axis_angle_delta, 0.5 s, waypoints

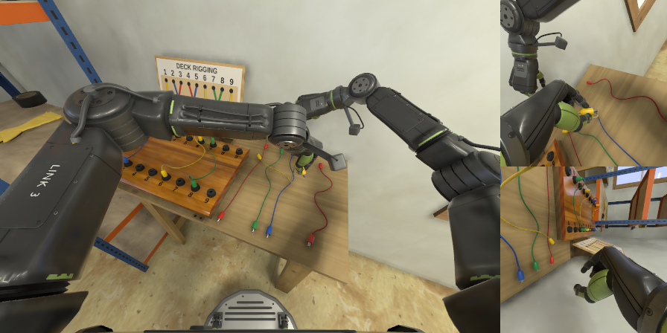R 667 -182 197, 69 11 -72, -16 99 0, 15, tips 15 26 124, 15 68 126, 6 43 74, -10 40 66, -21 39 60. L 441 -155 170, 9 0 -100, -66 74 -6, 2, tips 16 -35 124, 19 -59 125, 6 -45 63, -10 -42 56, -22 -42 51. Base. Head 0 46. Camera 105 -2 525, 69 0 -72, 0 -100 0

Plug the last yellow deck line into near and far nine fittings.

right position: -0.7 7.5 -5.8; rotation: 0.11 -0.05 0.99 5.1; gripper: 1.5; thumb: 0.0 0.0 0.0; index: 0.0 0.0 0.0; middle: 0.0 0.0 0.0; little: 0.0 0.0 0.0
left position: -1.7 5.1 0.6; rotation: 0.67 -0.73 -0.13 21.3; gripper: 0.0; thumb: 0.6 -2.4 -1.0; index: 0.0 2.1 -0.9; middle: 0.0 0.0 0.0; ring: 0.0 0.0 0.0; little: 0.1 0.0 0.0
base: 0.0 0.0 0.0
